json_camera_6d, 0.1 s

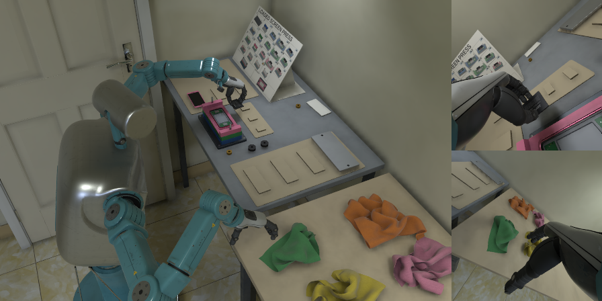R 78 255 1379, 2 73 68, 97 -17 15, 96, tips 15 -12 123, 21 106 124, 4 106 125. L 45 -213 2038, 3 73 68, -88 34 -33, 28, tips 15 -26 124, 21 -68 125, 4 -71 125. Base. Camera 1318, -2 -73 -68
{"right": {"position": [0.078, 0.255, 1.379], "rotation": [-0.230, -0.657, 0.718, 0.973, -0.172, 0.155], "gripper": 0.096, "thumb": [0.015, -0.012, 0.123], "index": [0.021, 0.106, 0.124], "middle": [0.004, 0.106, 0.125]}, "left": {"position": [0.045, -0.213, 2.038], "rotation": [0.474, 0.591, -0.653, -0.880, 0.343, -0.329], "gripper": 0.028, "thumb": [0.015, -0.026, 0.124], "index": [0.021, -0.068, 0.125], "middle": [0.004, -0.071, 0.125]}, "base": [0.000, 0.000, 0.000]}

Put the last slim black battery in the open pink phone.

{"right": {"position": [0.078, 0.254, 1.379], "rotation": [-0.230, -0.657, 0.718, 0.973, -0.172, 0.155], "gripper": 0.096, "thumb": [0.015, -0.012, 0.123], "index": [0.021, 0.106, 0.124], "middle": [0.004, 0.106, 0.125]}, "left": {"position": [0.023, -0.200, 2.014], "rotation": [0.443, 0.602, -0.664, -0.896, 0.322, -0.306], "gripper": 0.014, "thumb": [0.016, -0.035, 0.122], "index": [0.021, -0.063, 0.124], "middle": [0.004, -0.067, 0.125]}, "base": [0.000, 0.000, 0.000]}
